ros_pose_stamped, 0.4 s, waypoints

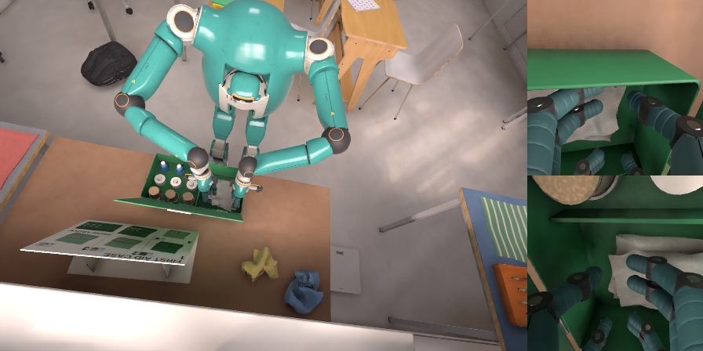R 494 -60 69, 19 21 -96, -98 1 -20, 22, tips 0 -21 145, 12 19 146, -12 19 146. L 493 42 67, 20 -9 -98, 98 0 20, 22, tips 0 20 146, 12 -19 146, -12 -19 147. Base. Camera 840 20 1028, -45 12 -89, -11 98 18
right_pose: {position: {x: 0.4935, y: -0.0596, z: 0.0694}, orientation: {x: -0.705, y: 0.695, z: 0.005, w: 0.144}}
right_gripper: {position: 0.0225}
right_thumb: {thumb_x: 0.0000, thumb_y: -0.0206, thumb_z: 0.1452}
right_index: {index_x: 0.0115, index_y: 0.0189, index_z: 0.1465}
right_middle: {middle_x: -0.0115, middle_y: 0.0192, middle_z: 0.1462}
left_pose: {position: {x: 0.4927, y: 0.0419, z: 0.0668}, orientation: {x: 0.708, y: 0.698, z: 0.039, w: 0.103}}
left_gripper: {position: 0.0224}
left_thumb: {thumb_x: 0.0000, thumb_y: 0.0204, thumb_z: 0.1458}
left_index: {index_x: 0.0115, index_y: -0.0188, index_z: 0.1465}
left_middle: {middle_x: -0.0115, middle_y: -0.0194, middle_z: 0.1465}
base: {forward: 0.0000, left: 0.0000, turn_left: 0.000}

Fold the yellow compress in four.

right_pose: {position: {x: 0.4802, y: -0.0699, z: 0.1374}, orientation: {x: -0.703, y: 0.700, z: 0.027, w: 0.123}}
right_gripper: {position: 0.0226}
right_thumb: {thumb_x: 0.0000, thumb_y: -0.0202, thumb_z: 0.1451}
right_index: {index_x: 0.0115, index_y: 0.0195, index_z: 0.1465}
right_middle: {middle_x: -0.0115, middle_y: 0.0195, middle_z: 0.1463}
left_pose: {position: {x: 0.4794, y: 0.0500, z: 0.1338}, orientation: {x: 0.708, y: 0.701, z: 0.016, w: 0.081}}
left_thumb: {thumb_x: 0.0000, thumb_y: 0.0211, thumb_z: 0.1456}
left_middle: {middle_x: -0.0115, middle_y: -0.0196, middle_z: 0.1465}
base: {forward: 0.0000, left: 0.0002, turn_left: 0.000}
